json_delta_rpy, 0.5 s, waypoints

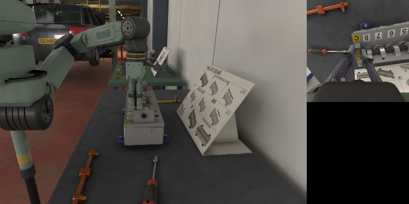R 535 109 182, 0 0 -100, 16 99 0, 16. Base. Camera 538 -560 418, 8 94 -33, 100 -8 2

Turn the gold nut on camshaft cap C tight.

{"arm": {"position": {"x": -1.2, "y": 0.1, "z": 0.3}, "rotation": {"roll": 0.0, "pitch": 0.0, "yaw": 66.1}}, "base": {"forward": 0.0, "left": -0.2, "turn_left": 0.0}}
